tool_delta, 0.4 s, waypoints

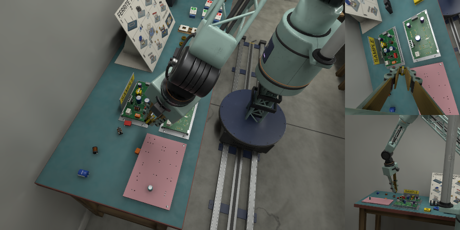R -23 657 416, -28 93 24, 71 37 -59, 21. Base. Camera 772, 6 84 55, 100 -7 0

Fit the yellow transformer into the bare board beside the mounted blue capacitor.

R525494497476505548479 B500500500
